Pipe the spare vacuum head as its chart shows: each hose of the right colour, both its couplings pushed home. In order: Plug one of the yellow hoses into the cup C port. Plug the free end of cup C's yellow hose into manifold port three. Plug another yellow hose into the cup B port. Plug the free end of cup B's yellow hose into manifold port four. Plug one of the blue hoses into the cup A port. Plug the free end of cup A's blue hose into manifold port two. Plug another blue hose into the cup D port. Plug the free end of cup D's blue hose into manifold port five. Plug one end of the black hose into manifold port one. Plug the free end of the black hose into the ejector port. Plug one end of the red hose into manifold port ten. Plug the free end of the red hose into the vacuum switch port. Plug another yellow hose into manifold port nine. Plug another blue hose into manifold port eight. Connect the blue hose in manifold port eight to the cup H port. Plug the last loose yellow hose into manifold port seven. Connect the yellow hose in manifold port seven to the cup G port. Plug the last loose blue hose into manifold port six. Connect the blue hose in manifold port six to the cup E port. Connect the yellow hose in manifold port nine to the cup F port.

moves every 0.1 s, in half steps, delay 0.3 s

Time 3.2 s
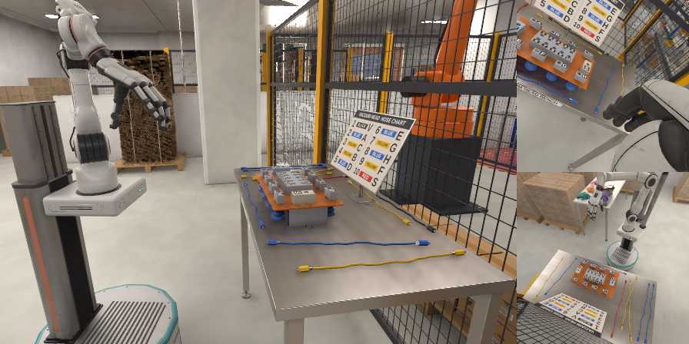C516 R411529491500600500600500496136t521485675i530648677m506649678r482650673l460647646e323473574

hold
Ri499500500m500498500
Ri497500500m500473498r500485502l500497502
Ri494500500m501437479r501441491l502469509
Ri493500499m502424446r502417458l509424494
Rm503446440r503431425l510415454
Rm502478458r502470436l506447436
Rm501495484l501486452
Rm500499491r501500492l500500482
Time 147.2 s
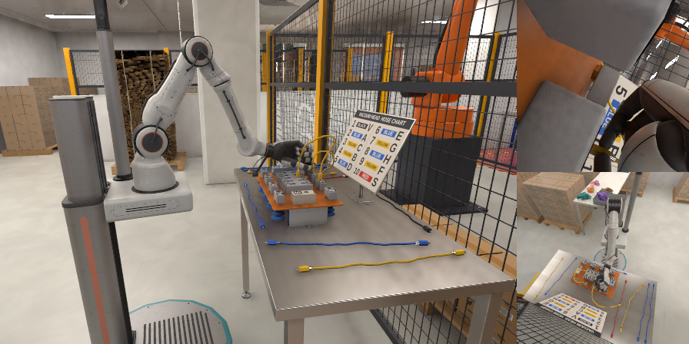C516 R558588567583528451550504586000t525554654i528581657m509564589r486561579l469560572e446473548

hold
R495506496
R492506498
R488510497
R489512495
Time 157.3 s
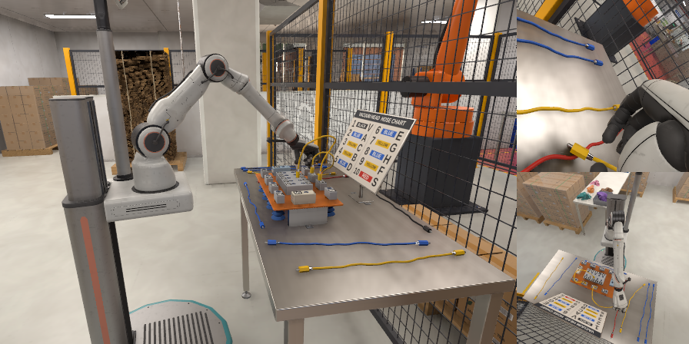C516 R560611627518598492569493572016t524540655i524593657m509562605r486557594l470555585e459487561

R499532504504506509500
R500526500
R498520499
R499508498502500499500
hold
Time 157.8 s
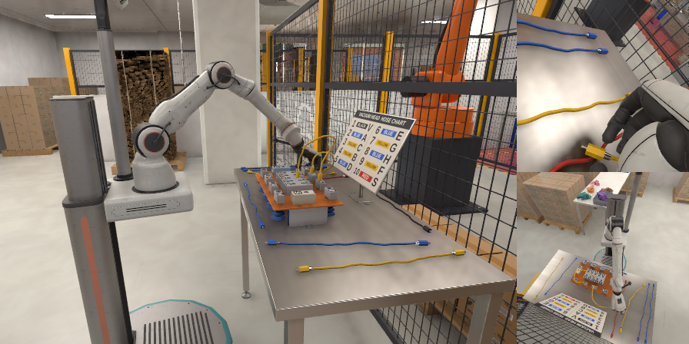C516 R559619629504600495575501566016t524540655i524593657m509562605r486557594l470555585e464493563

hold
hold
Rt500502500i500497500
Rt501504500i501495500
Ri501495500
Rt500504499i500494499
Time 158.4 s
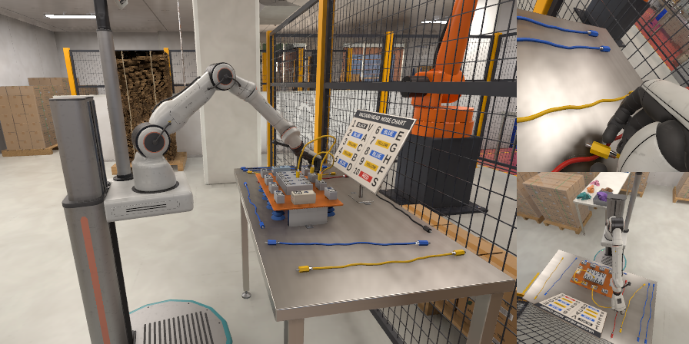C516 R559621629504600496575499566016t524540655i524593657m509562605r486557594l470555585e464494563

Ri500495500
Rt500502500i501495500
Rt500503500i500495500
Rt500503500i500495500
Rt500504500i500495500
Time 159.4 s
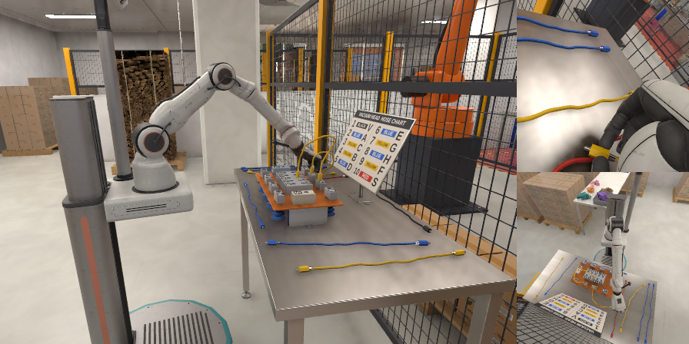C516 R559621629504600496575500566001t524549655i526581657m509562605r486557594l470555585e464494563

Rt501506498m500500495r500500496l501501496
Rm500500495r500500496l501501496
Rr500501496
Rm500500496r500501496l500501497
Rm500500496r500501496l500501497
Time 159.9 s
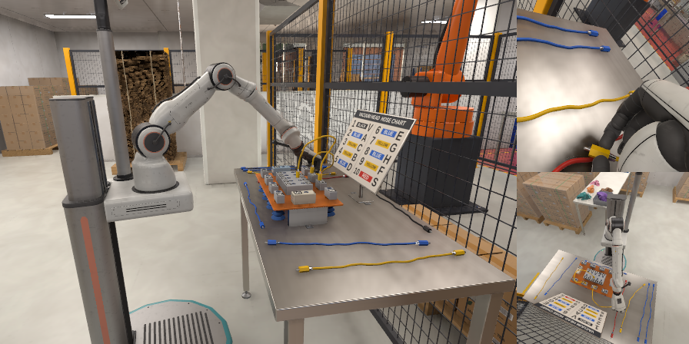C516 R559621629504600496575500566000t525549654i526579656m509561598r486557588l470557579e464494563

Rt501508497i502492497m500501496r500501496l500501497
R501492498t502515493i503486493m500502498r499502498
R501486498t503523489i504479488m500502499r499502498l500501499
R499482498i504479487m500501498l500501499
R496480499t503523489i503478487r500502498
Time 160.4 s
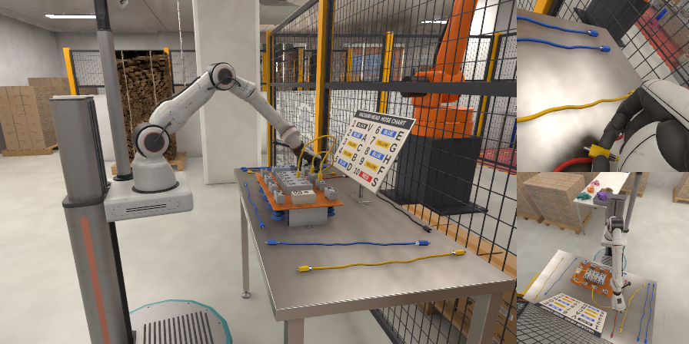C516 R559620629504600496575500566000t525549654i527579656m510562592r486559582l470558574e464493563

R496476499498496499500
R495466496495488496500t504523488m500501499l500500499
R488448492492478492500
R479428486491466487500
R467406476487456486500
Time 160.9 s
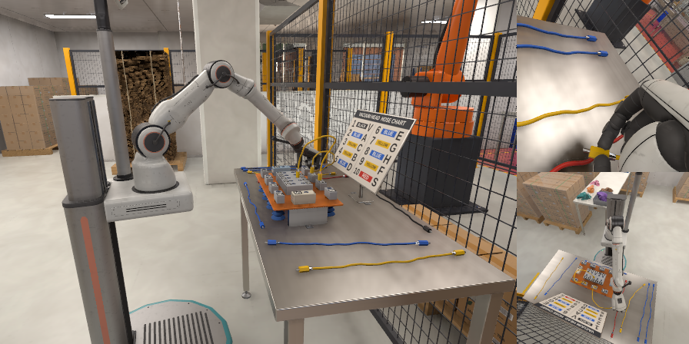C516 R559615629506600494572500569000t523550654i528578657m510564590r486561580l469559573e462490562

R456394463485448486500
R446388454486446484500
R442392448488448484500
R439400443490448485500
R438404439492448485500
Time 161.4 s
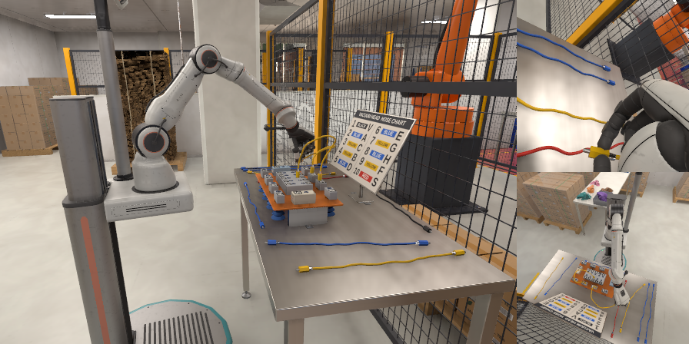C516 R550590622525596490538500593000t523551654i528578657m510564589r486561580l469559572e448475552

R436406432492450483500
R437410428494452484500
R437416420495452482500
R441422415495452480500
R446428404498454479500
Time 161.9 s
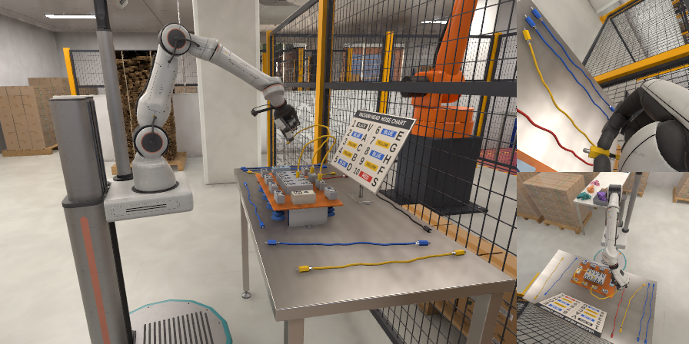C516 R534563606546589501491504599000t523551654i528578657m510564589r486561580l469559572e425462536

R454440391500458479500t506523488i503479487
R471464380501466482500
R490486373500474484500
R505512373503482488500
R512534375507488491500
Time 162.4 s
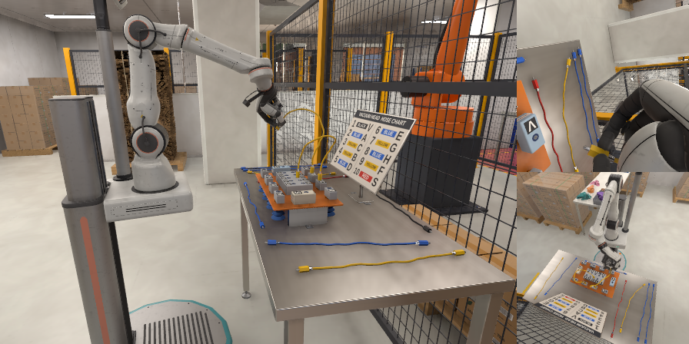C516 R522545580561575524453510588000t525551654i526578657m510564589r486561580l469559572e404459528

R520562383510492494500
R524580399511496497500
R524588413513498499500
R522586427513500499500
R517572447509502498500
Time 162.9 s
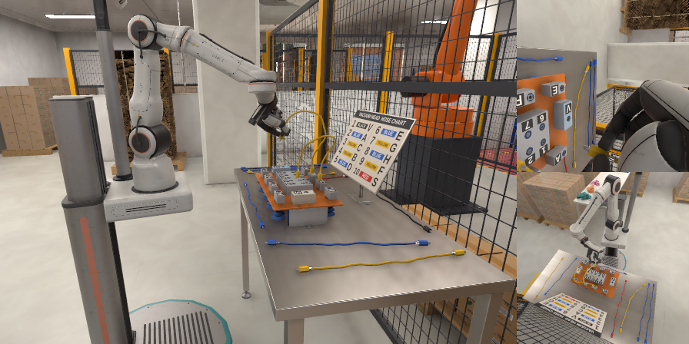C516 R526555550564566539444506582000t525551654i526578657m510564589r486561580l469559572e418460524

R512550466504502499500
R504524485
R502508494500502500500
R498500499
R498498499498502499500
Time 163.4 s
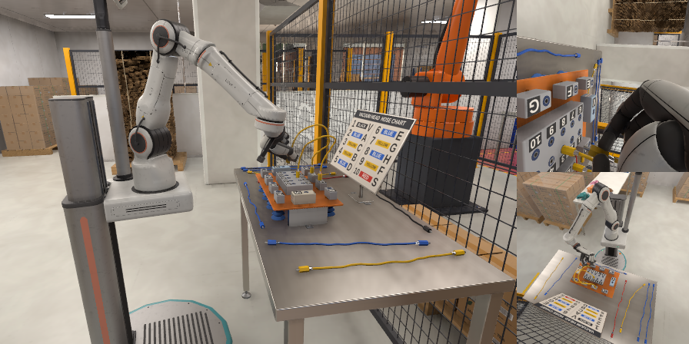C516 R530571537565561545443499582000t525551654i526578657m510564589r486561580l469559572e434465515

hold
R498500501
R499500502501500498500
R507504506507500491500
R517510513513500485500
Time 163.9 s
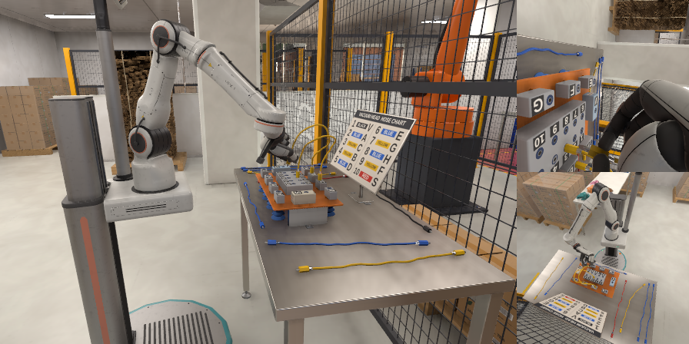C516 R530571537565561544444500583000t525551654i526578657m510564589r486561580l469559572e434465515

R530520525522502475500
R537528531527502470500
R539538530525502472500
R536542527519502478500
R522536519510502488500
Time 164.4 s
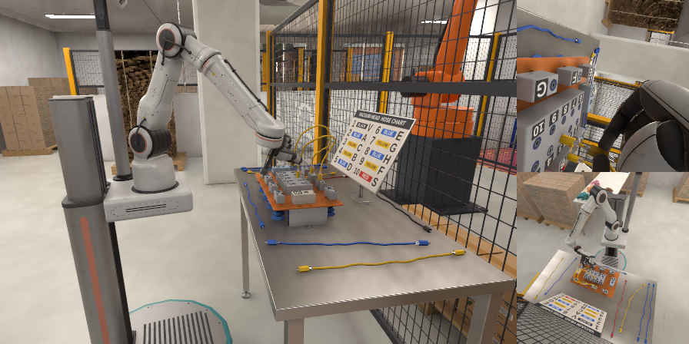C516 R537574543575543551445497583000t525551654i526578657m510564589r486561580l469559572e442470511

R507530510
R501516502
hold
hold
hold
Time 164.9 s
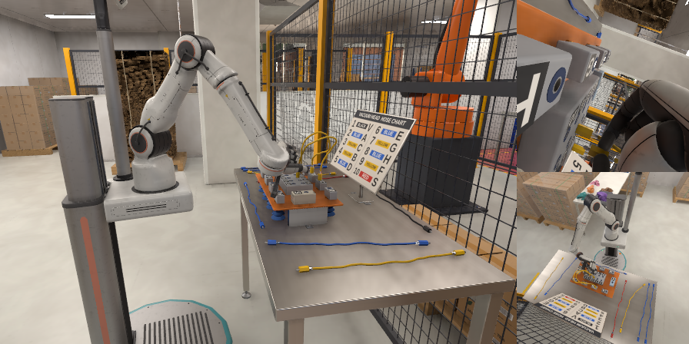C516 R543582547579530553445496583000t525551654i526578657m510564589r486561580l469559572e453477508

hold
R498498501
R497498503
hold
hold
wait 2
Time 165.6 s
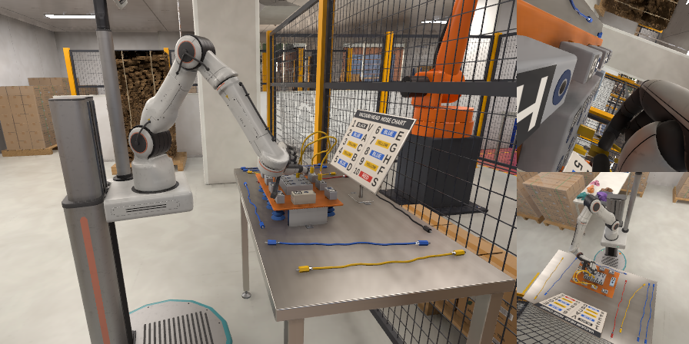C516 R543582547579531553445496584000t525551654i526578657m510564589r486561580l469559572e453477508

R499512498
R500524494
R500520494
R499510498
R498506501
R498506501
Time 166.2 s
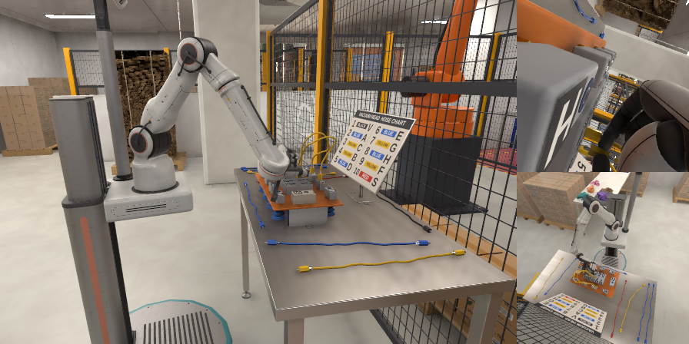C516 R543585546579531553445496583000t525551654i526578657m510564589r486561580l469559572e456479507

R497504497
R493504494
R497504497
R498506499
R498508499
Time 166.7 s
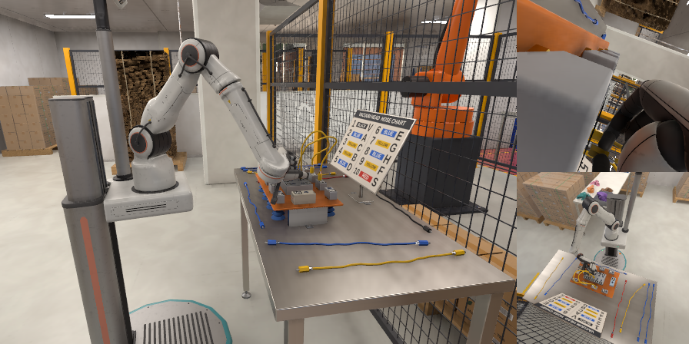C516 R543587546579530553445496584000t525551655i526578657m510564589r486561580l469559572e456479507

R498510499
hold
hold
hold
hold
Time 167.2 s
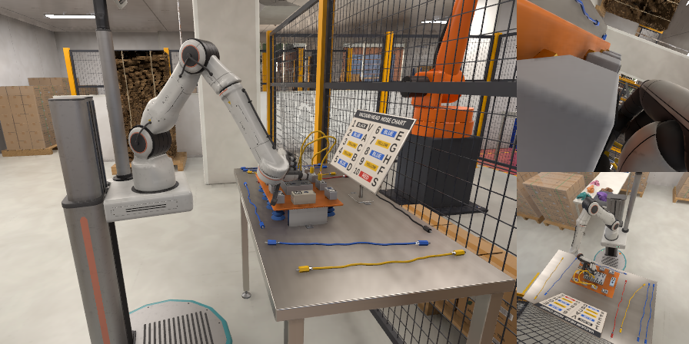C516 R543588546579530553445496584000t524551654i526578657m510564589r486561580l469559572e457480506

R497510495
R498514493
R501518496
R502520501t504521488i505478485
R501516498
R499518496
hold
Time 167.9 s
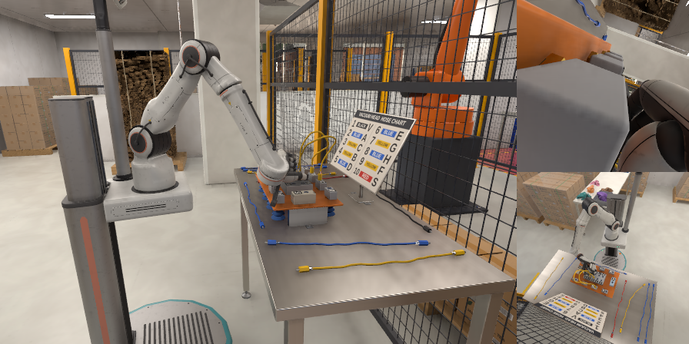C516 R543589546579530554445496583000t524552654i526579657m510564589r486561580l469559572e458481506

R501514498
R501514498
hold
hold
R500502500
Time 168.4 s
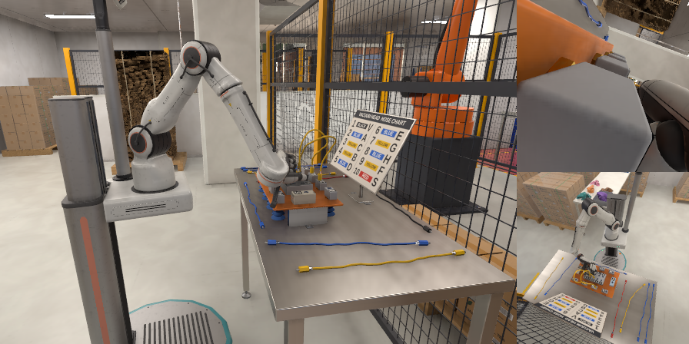C516 R543590546579530553445496583000t522552654i526579658m510564589r486561580l469559572e458481506

R500494500
R500492500
hold
hold
hold
R499502498
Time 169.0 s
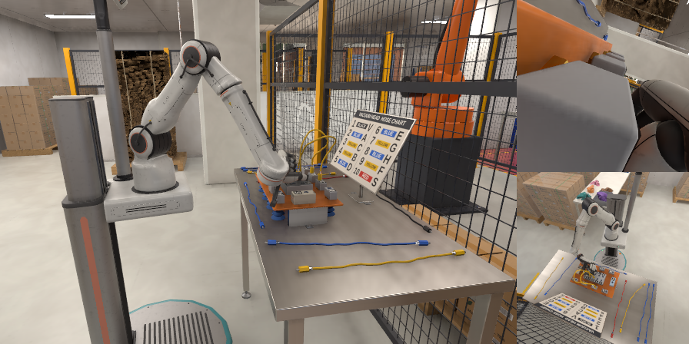C516 R543589546579531553445496584000t524552654i526579657m510564589r486561580l469559572e457481506

R499508498
R501512498
R501516498
hold
R499514498
hold
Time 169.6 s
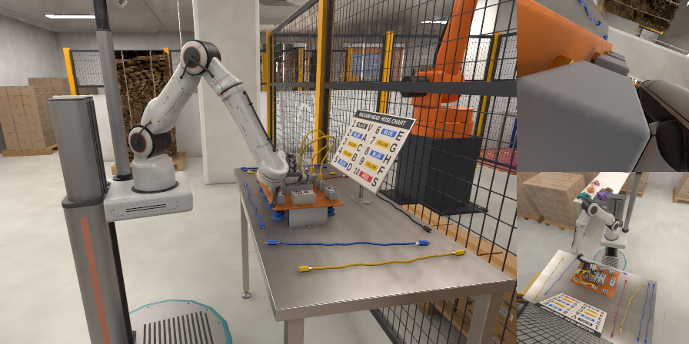C516 R543589546579530553445496583000t522552654i526579657m510564589r486561580l469559572e458481506

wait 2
R500504500t503511495i503488493
R500498500t501500500i500499500
R500498500t500499500i500501500
Rt499498500i499502500
Rt499497500i499502500
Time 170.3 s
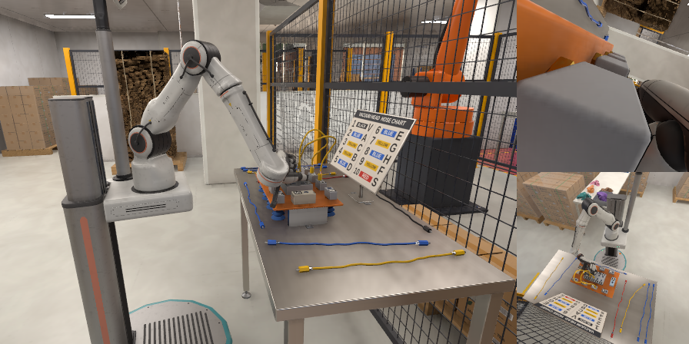C516 R543589546579531553445496584000t522552654i527579657m510564589r486561580l469559572e457481506

R498498499t499497500i499502500
R487498494t501492500i499510499m500498506r500497504l501498504
R477496487t501489501i498514498m499499508r500496505
R470490481t502493500i499510499m499500508r500498509l501498508
R467482483499502502500i499503500m500500508r500499507l501499506
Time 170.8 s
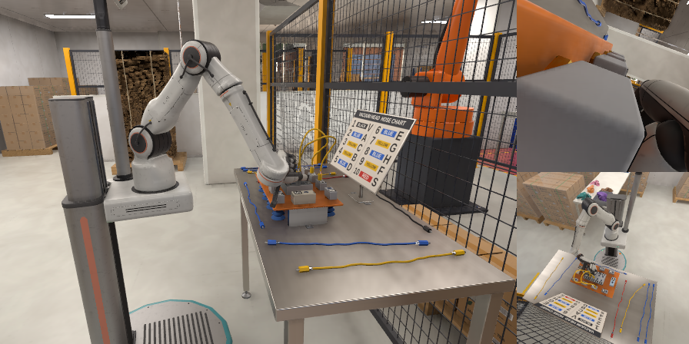C516 R543589545579531553445496584004t522549654i525583658m510564589r486561580l469559572e457480506

R467478493499514512500t501500500i500499500m500499507r500500506l500500504
R472474511496528522500m500499506l500500502
R474474541496542530500i500499500m500500503r500500503l500500502
R477478568499548533500m500500502
R484482587503548534500l501500502
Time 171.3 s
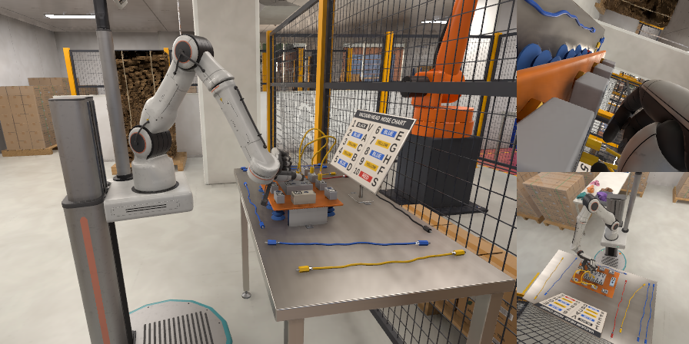C516 R535586542581536547452493588017t524540654i524594656m509562603r486557591l469556581e446472509

R493488593505546533500r500500501l501499501
R498490595510544530500l501499501
R496492595513542527500
R497494593514540525500
R490494587517538521500
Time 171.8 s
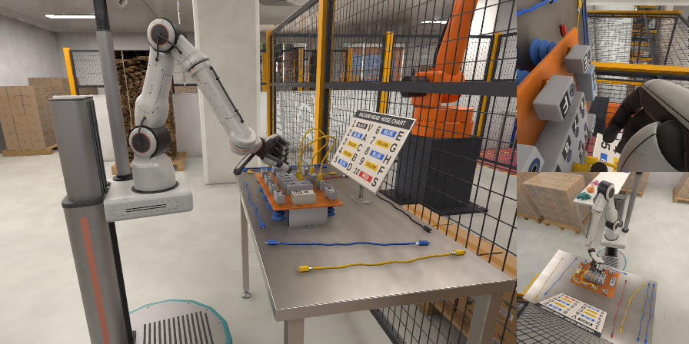C516 R532583560578562511498485599016t524540655i524594656m509562605r486557594l470556584e423461527

R484494581517536519500
R476496570518532517500
R473498561518530516500
R468500555518528516500
R466502549518524516500
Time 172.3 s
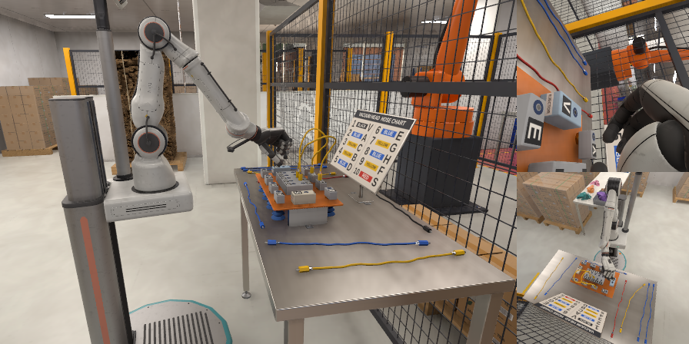C516 R528583581562578493539477589016t524540655i524594656m509562605r486557594l470555584e415460532

R462504546518524516500
R460506541517524515500
R454510537516524517500
R451512534518526517500
R448516531517528519500
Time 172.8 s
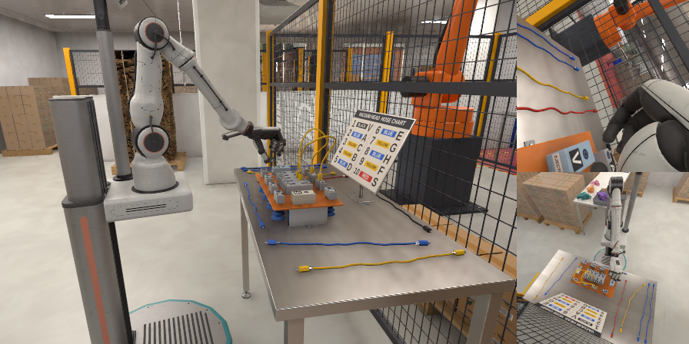C516 R518585595547588492565472571016t524540655i524594656m509562605r486557594l470555584e412460534

R443520526517530519500
R438524522517532521500
R435526517514534523500
R429534515516540525500
R420542511517546528500
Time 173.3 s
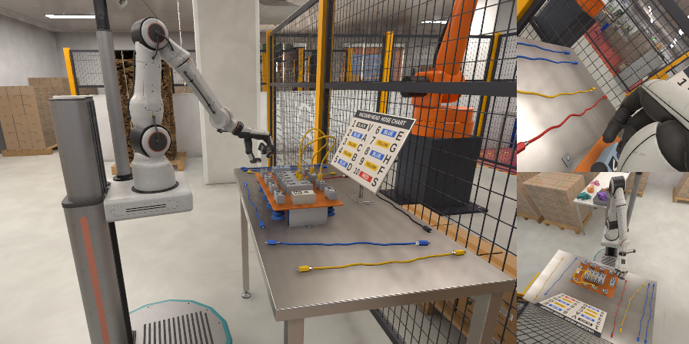C516 R503590603530595496585475546016t524540655i524594656m509562605r486557594l470555584e410460535

R426548504516550525500
R442550500512550522500
R463546500509544519500
R481534501506532514500
R494518498504518509500
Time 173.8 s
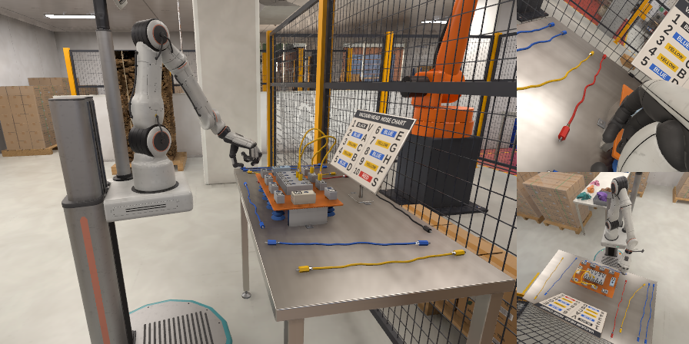C516 R483600607509600504600491503016t524540655i524594656m509562605r486557594l470555584e411460542

R499506498
hold
hold
hold
hold
